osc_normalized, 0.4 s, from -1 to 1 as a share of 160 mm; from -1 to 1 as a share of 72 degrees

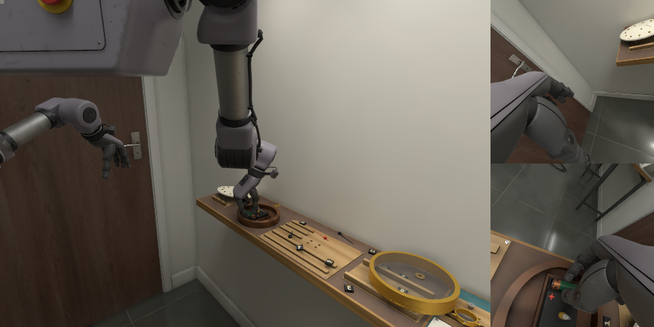R 482 -216 30, 15 -18 -97, -42 88 -23, 2, tips 15 35 124, 21 59 126, 5 45 63, -12 42 56, -28 40 51. L 403 223 199, 0 0 -100, -100 0 0, 96, tips 15 12 123, 26 -105 124, 5 -106 125, -16 -106 122, -40 -102 103. Base. Camera -400 -299 466, 96 11 -28, 11 -99 0

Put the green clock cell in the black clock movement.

[0.000, 0.000, 0.000, 0.000, 0.000, 0.000, 0.88, -0.002, -0.028, 0.001, 0.001, 0.027, 0.001, 0.000, 0.000, 0.000, 0.000, 0.000, 0.000, 0.000, 0.000, 0.000, 0.000, 0.000, 0.000, 0.000, 0.000, 0.000, -1.00, 0.000, 0.000, 0.000, 0.000, 0.000, 0.000, 0.000, 0.000, 0.000, 0.000, 0.000, 0.000, 0.000, 0.000, 0.000, 0.000, 0.000, 0.000]
